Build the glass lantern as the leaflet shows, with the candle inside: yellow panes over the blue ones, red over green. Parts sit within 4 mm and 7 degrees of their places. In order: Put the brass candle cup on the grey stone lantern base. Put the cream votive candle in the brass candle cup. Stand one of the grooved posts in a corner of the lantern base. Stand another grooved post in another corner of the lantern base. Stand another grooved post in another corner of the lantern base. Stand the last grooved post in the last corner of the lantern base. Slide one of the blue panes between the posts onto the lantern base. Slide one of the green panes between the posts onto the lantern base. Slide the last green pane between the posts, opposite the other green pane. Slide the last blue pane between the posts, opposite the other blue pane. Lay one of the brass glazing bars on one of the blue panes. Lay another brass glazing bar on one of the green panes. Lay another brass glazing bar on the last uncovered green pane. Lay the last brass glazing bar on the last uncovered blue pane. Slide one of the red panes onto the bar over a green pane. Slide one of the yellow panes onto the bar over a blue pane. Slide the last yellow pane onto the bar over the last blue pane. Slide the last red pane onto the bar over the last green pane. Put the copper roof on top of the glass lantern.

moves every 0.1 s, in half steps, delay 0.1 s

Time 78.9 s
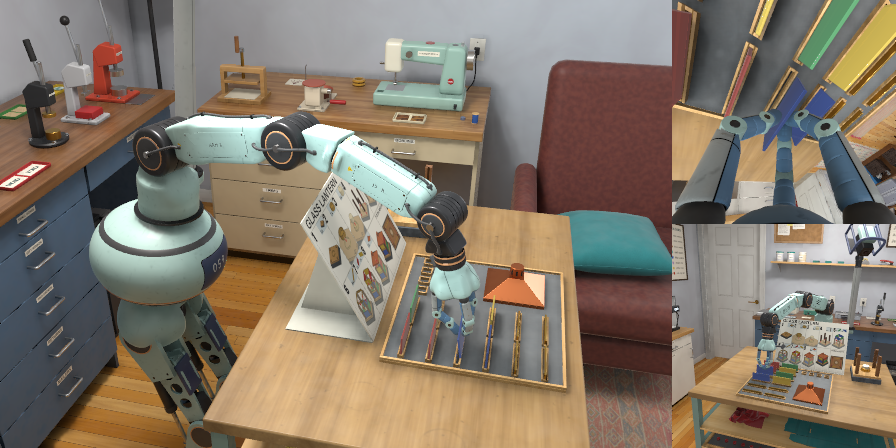C529 R559712531522597494594478474001t500489646i506504646m494504646e476633583

R496450530
R490456556500500503500
R484464583501500506500
R482468604501498506500
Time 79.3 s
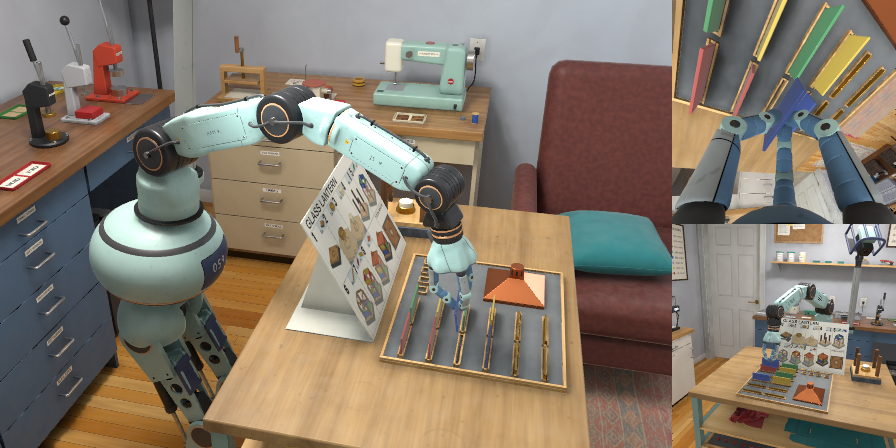C529 R557702542520598494594479474001t500489646i506504646m494504646e473618590

R480472617502498507500
R478474619502500507500
R478474619502500507500
R477472623502498507500
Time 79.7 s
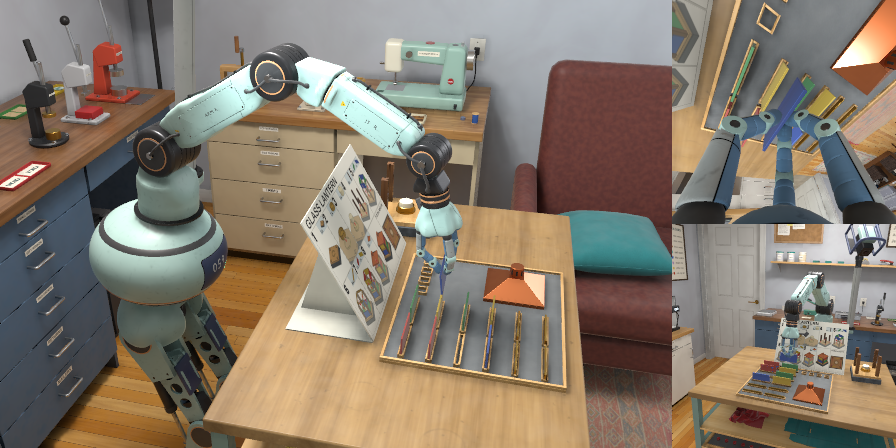C529 R553696568517598495595483475001t500489646i506504646m494504646e469601604

R479474622502498507500
R478474619504498508500
R478474619504498508500
R478474619502500507500
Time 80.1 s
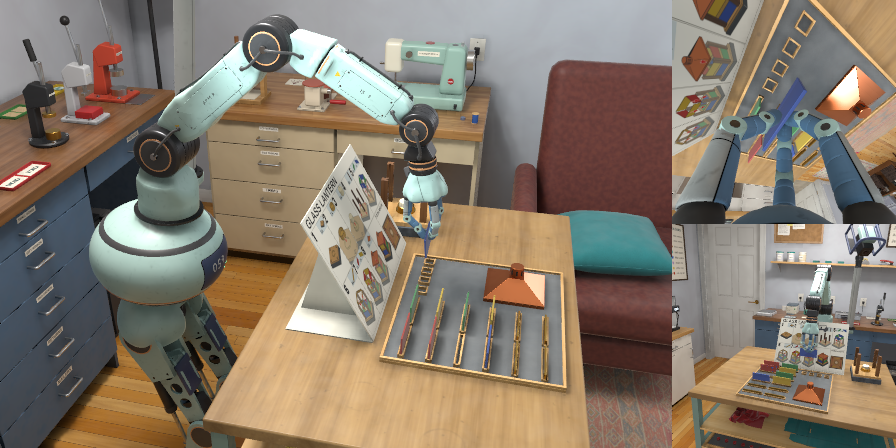C529 R548691594512599496596487476001t500489646i506504646m494504646e464591616

R480474620502500507500
R480474620502498507500
R479474622505498507500
R479474622505498507500
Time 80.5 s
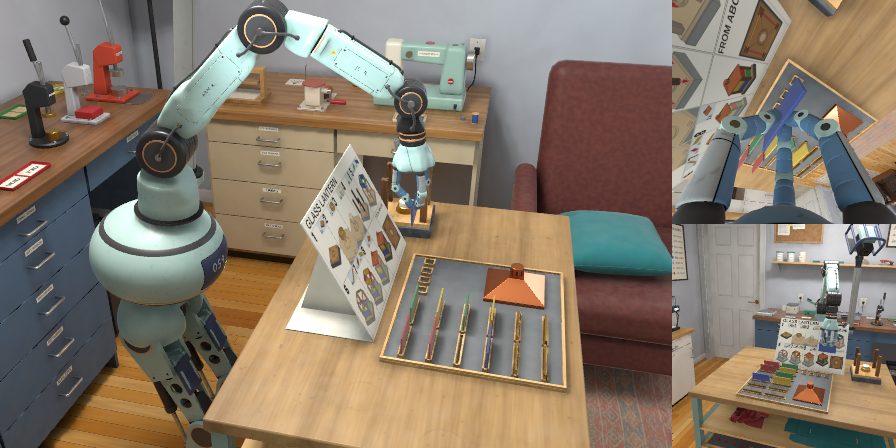C529 R543685621508600497597492477001t500489646i506504646m494504646e460586627

R478474619502498507500
R480476620502498507500
R479476622502500507500
R480480620502500507500
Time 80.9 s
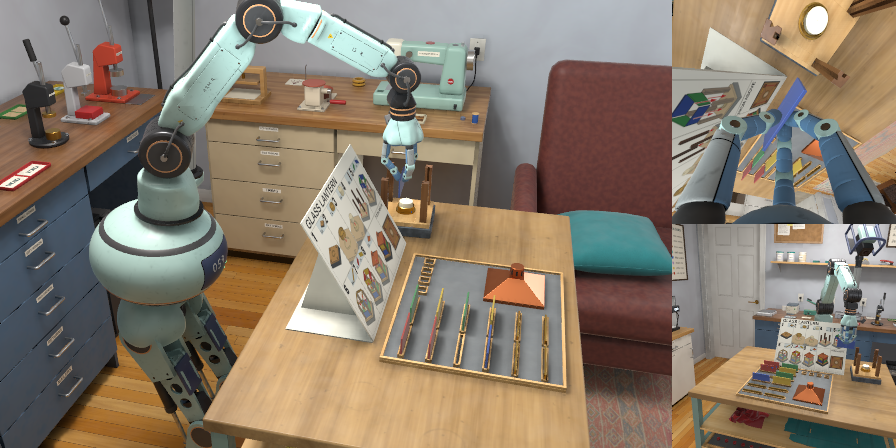C529 R538680647503600498597496477001t500489646i506504646m494504646e457583637

R481488613503498505500
R483494600503498505500
R485498578
R490504554503500503500
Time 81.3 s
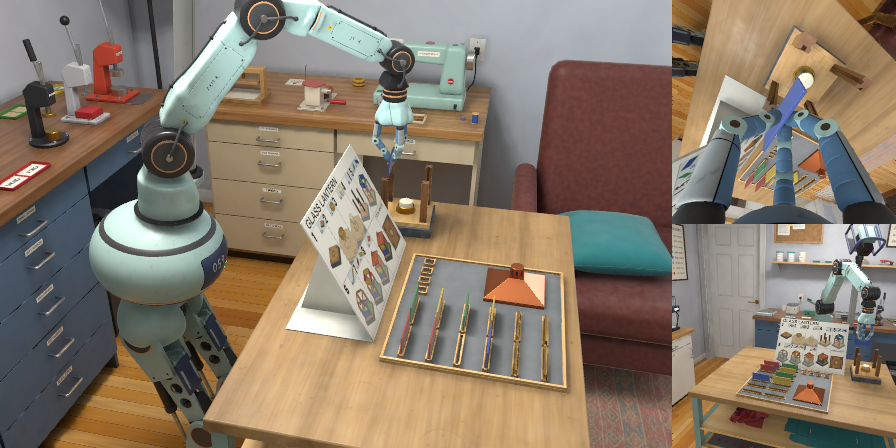C529 R534678668500600499598500478001t500489646i506504646m494504646e457584645

R493510531
R497512513
R499510504
hold
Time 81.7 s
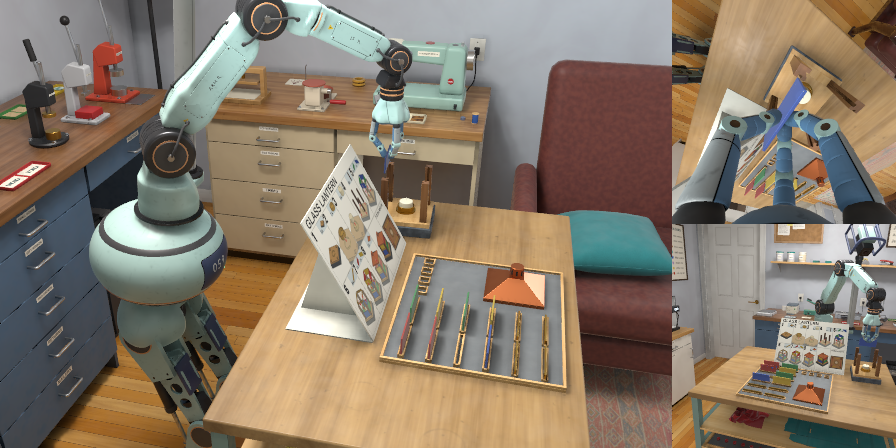C529 R533680673499600500598501478001t500489646i506504646m494504646e458585647

hold
hold
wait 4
R500504500500500497500
R503508500499500494500
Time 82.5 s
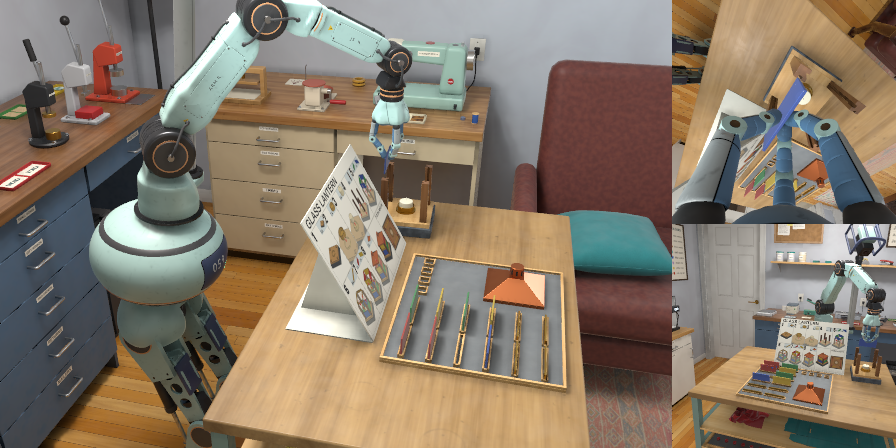C529 R533681673500600500598500478001t500489646i506504646m494504646e457585647

R503510500499500494500
R500512500501500496500
R500514500
R500512500
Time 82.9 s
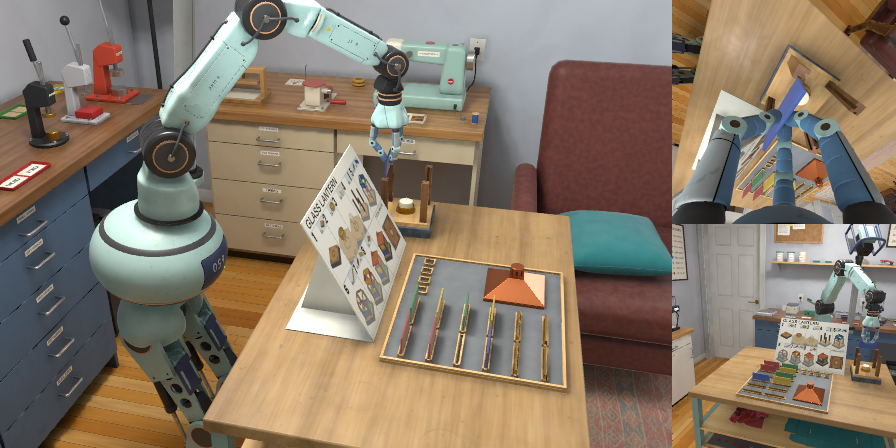C529 R534683673503600500598497478001t500489646i506504646m494504646e457585647

hold
R500502500
hold
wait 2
R500508500
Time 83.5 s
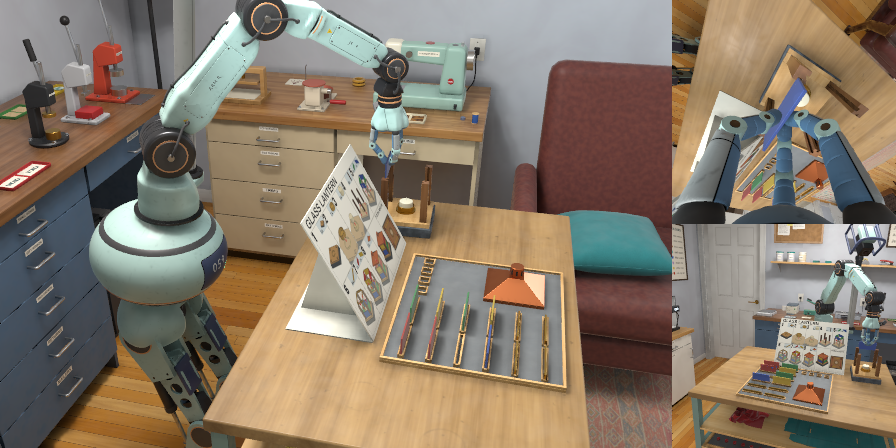C529 R534684673503600500598497478001t500489646i506504646m494504646e457585647

R500522500500502500500
R500544500
R500562500
R500574500
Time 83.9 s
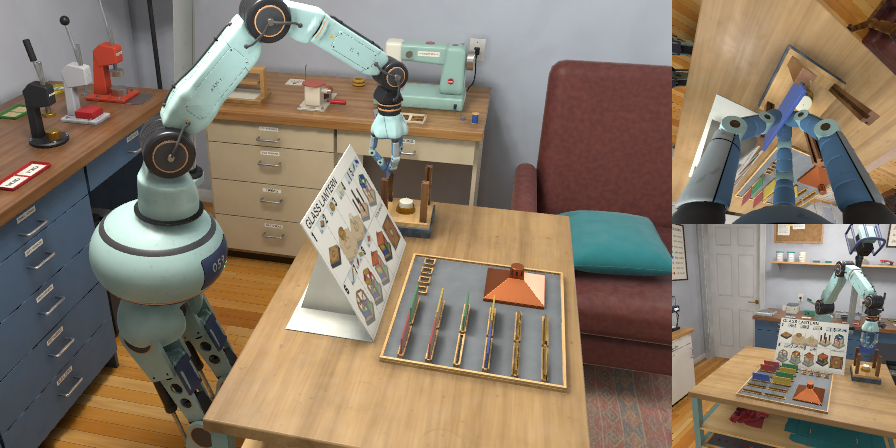C529 R534693673503600500597497477001t500489646i506504646m494504646e461588648

R500578500
R500568500
R500556500
R498536499
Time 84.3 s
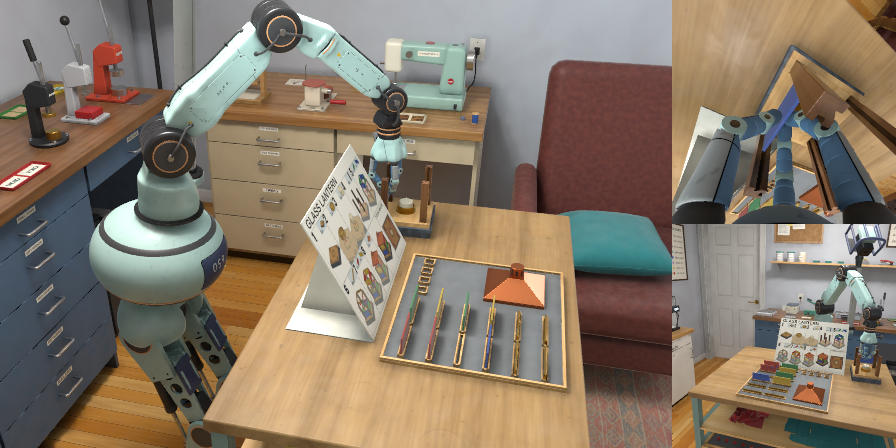C529 R534708673503600500597497478001t500489646i506504646m494504646e466594650

R498520499
hold
R500502500
hold
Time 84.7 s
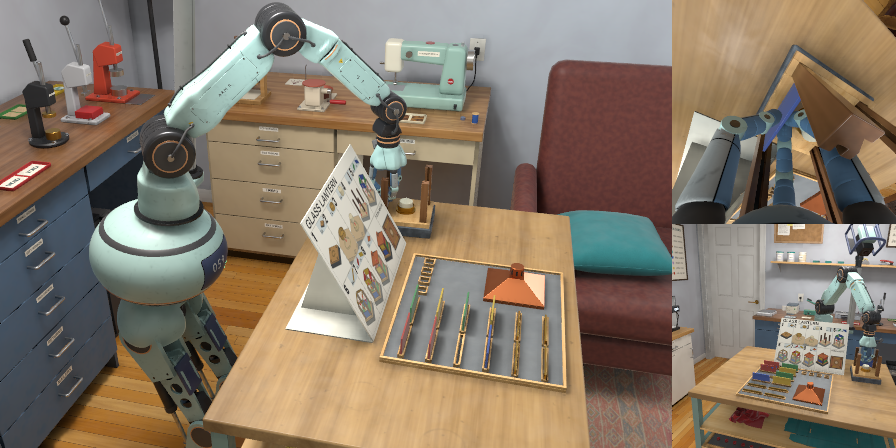C529 R534711672503600500597497478001t500489646i506504646m494504646e467595650

hold
Rt500505498i494496497m505497497
Rt500499500i499500500m501500500
Rt500498500i502501500m498501500
Rt500496500i504502500m496502500
R500502500t500496499
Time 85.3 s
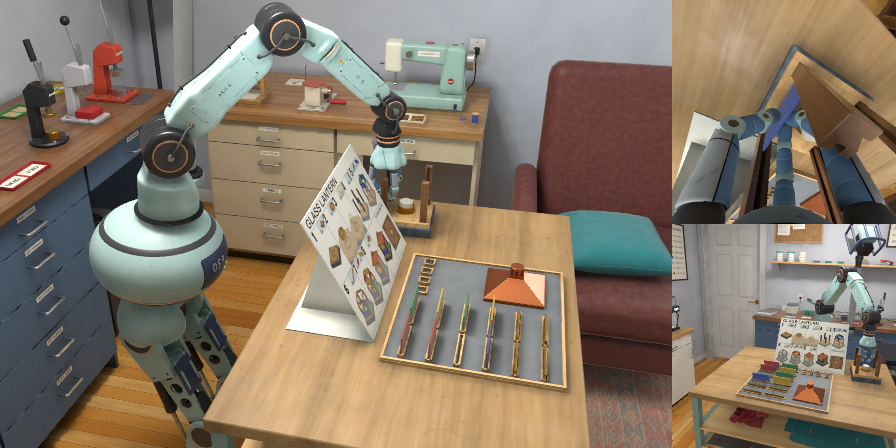C529 R534711672503600500597497478006t500486647i507505647m492505646e467595650

hold
Rt500501500i504502500m497502500
Rt500501500m497501500
Ri503501500
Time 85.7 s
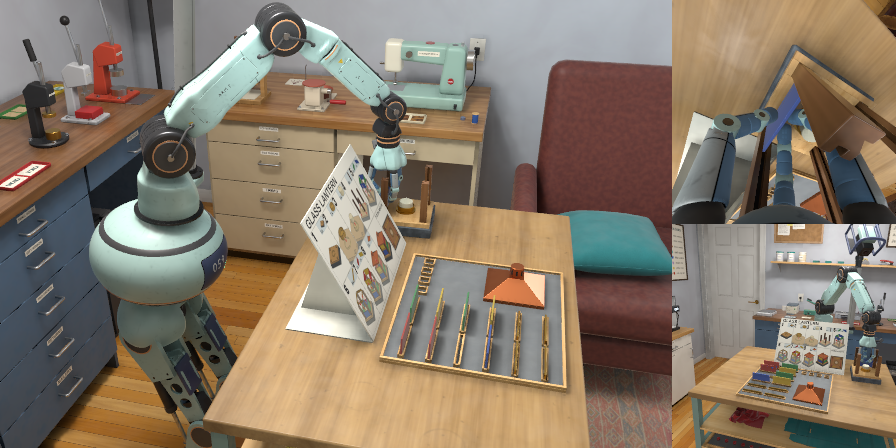C529 R534711672503600500597497478012t500485646i511507647m489507646e467595650

hold
hold
R500488500t500497501i503502500m497502501
R500474500
R500452500
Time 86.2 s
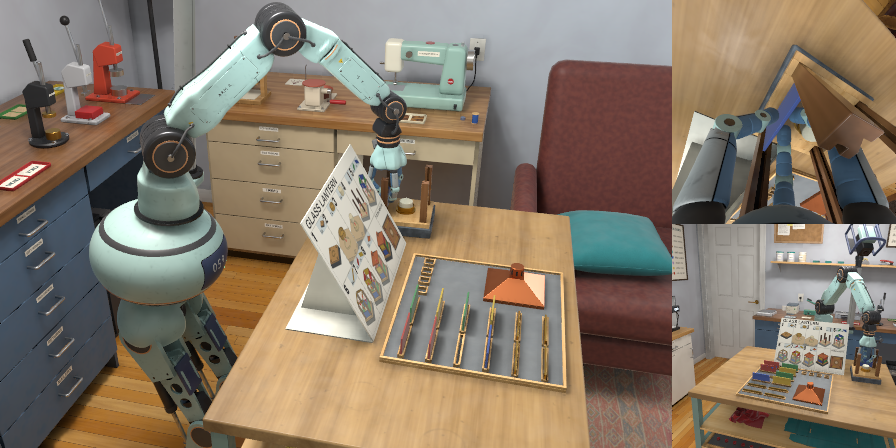C529 R534709672503600500597497478016t500483646i514508647m486508646e466594650

R500430500t500499500
R501414496i501500500m499500500
R501406486
R502404466
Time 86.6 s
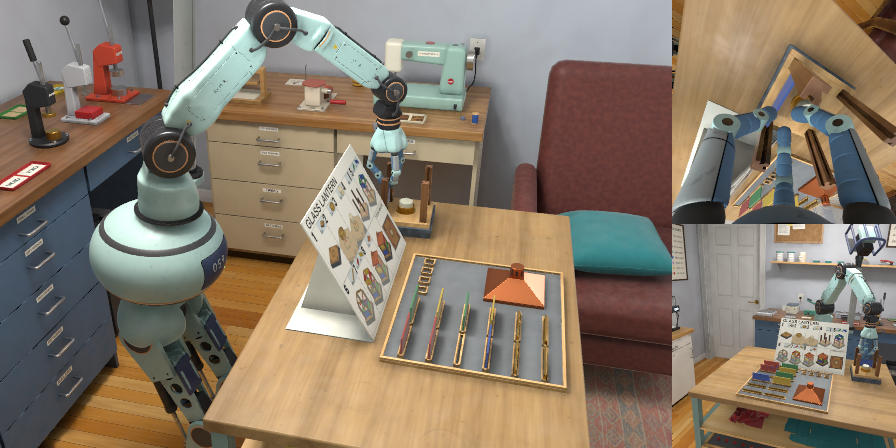C529 R534693672504600500597497478020t500482647i516509647m484509647e459587647

R504406444
R506410425499502502500
R506418417
R506436417
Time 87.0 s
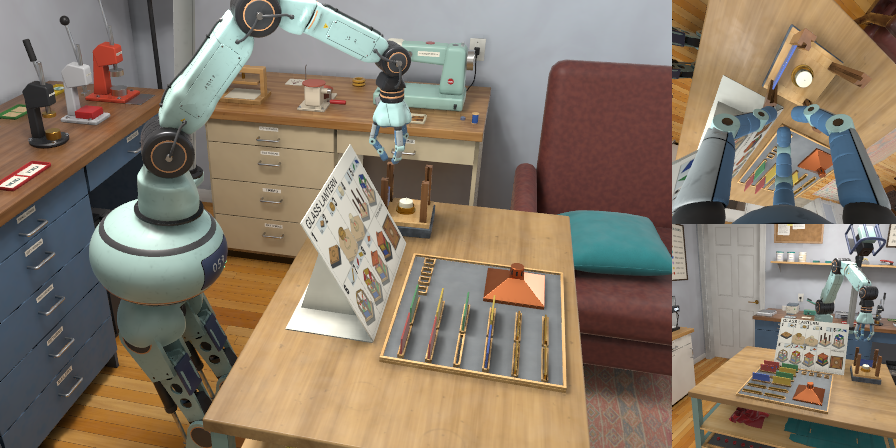C529 R535674659503600500597497477021t500482647i516509647m484509647e453580640

R506458423
R505486424
R505510421499502502500
R507528408
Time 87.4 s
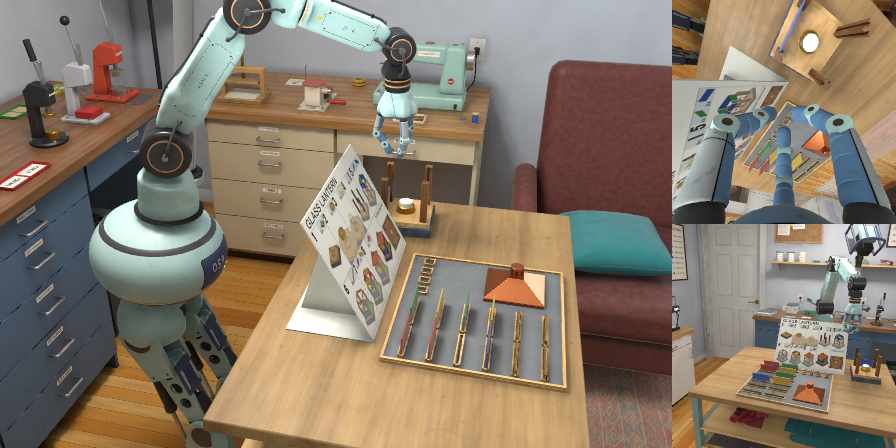C529 R535667642503600500597497477021t500482647i516509647m484509647e451579634

R507542393
R507552387
R508556385499502502500
R507558390
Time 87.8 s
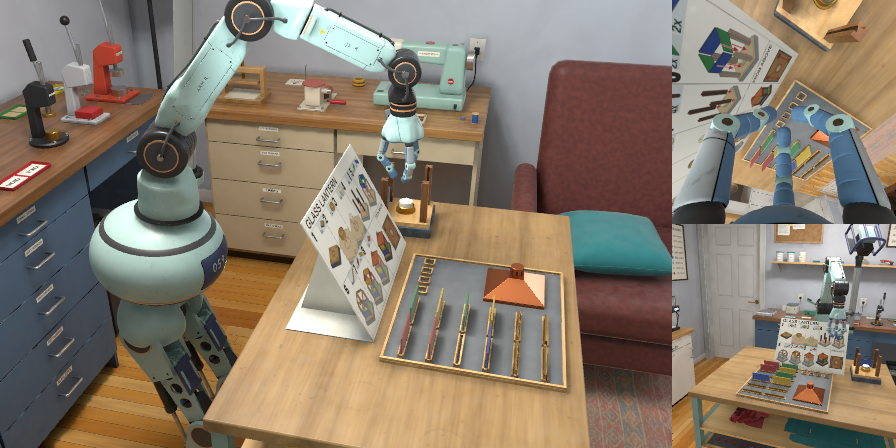C529 R537676619502600500597498476021t500482647i516509647m484509647e456583625

R506560391
R506560391
R506562391497502500500
R507564393
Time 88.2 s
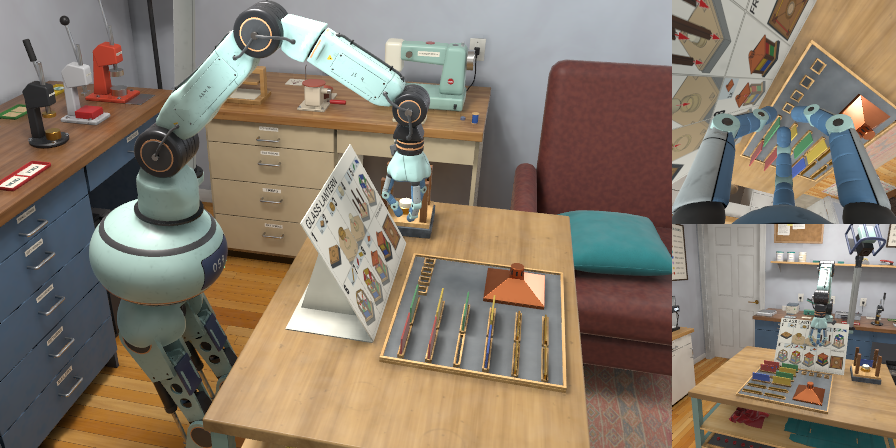C529 R538689595501600500597499475021t500482647i516509647m484509647e463591614

R508566395
R507564403
R505558411500502500500
R503548433
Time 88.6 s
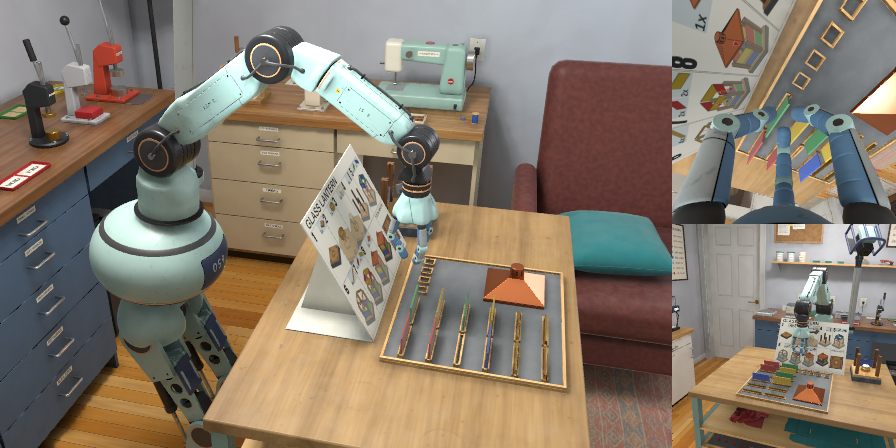C529 R540703573500600500597500474021t500482647i516509647m484509647e469602603

R504536454
R502522476
R502512491
hold
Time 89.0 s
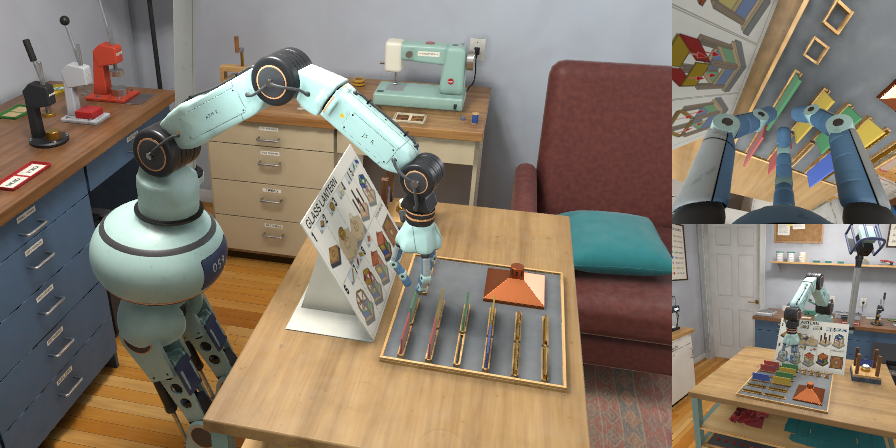C529 R540710564500600500596500474021t500482647i516509647m484509647e471607599

hold
hold
hold
hold
R500510500
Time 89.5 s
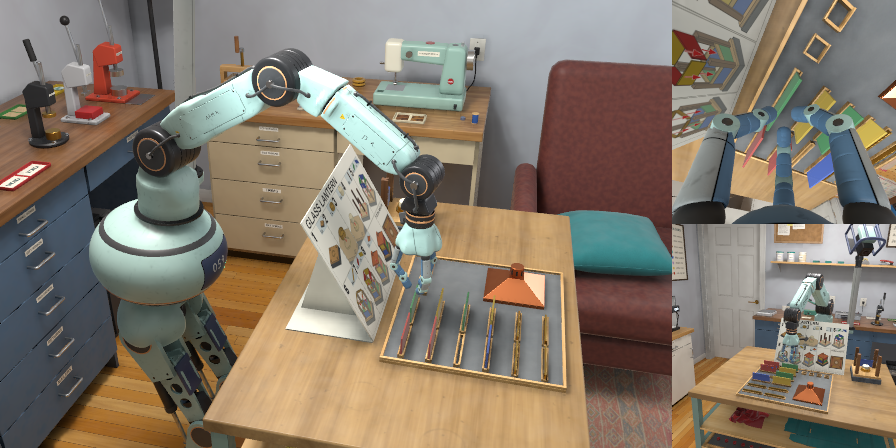C529 R540710564500600500596500474021t500482647i516509647m484509647e471607599

R500522500499500502500
R500530500
R502530501
R499528502
